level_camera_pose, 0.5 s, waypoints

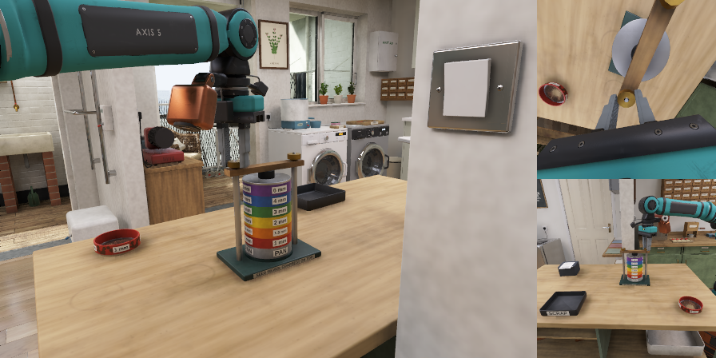R -67 121 661, 0 100 0, 91 0 -40, 29. Base. Camera 342, -1 23 97, 100 2 0
R483530415500600500591500460029 B500500500

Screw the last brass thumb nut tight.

R483530415500600500600500508044
